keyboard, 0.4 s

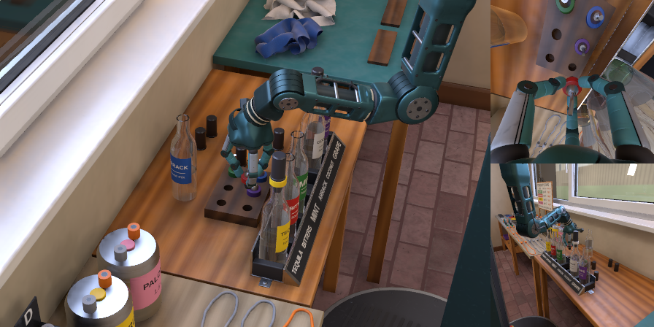R 37 1053 1348, 0 100 0, 92 0 -38, 25, tips 0 -20 151, 17 10 152, -19 11 152. Base. Camera 1174, 2 60 80, 100 -3 0

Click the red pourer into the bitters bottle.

> d21 r91 s19 q7 x15
